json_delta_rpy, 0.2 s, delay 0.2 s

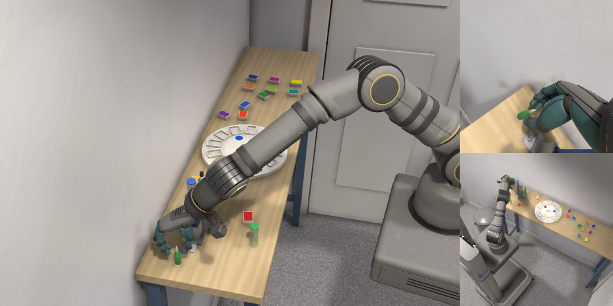R 550 321 39, 0 0 -100, 95 32 0, 21, tips 13 23 104, 20 56 105, 5 57 105. Base. Camera 165 925 837, 31 -72 -61, -92 -39 -1

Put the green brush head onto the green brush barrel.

{"arm": {"position": {"x": 0.5, "y": -0.6, "z": -0.8}, "grip": 0.13, "thumb": {"thumb_x": 0.1, "thumb_y": 1.3, "thumb_z": 0.0}, "index": {"index_x": 0.0, "index_y": -1.6, "index_z": -0.1}, "middle": {"middle_x": 0.0, "middle_y": -1.1, "middle_z": -0.1}}}
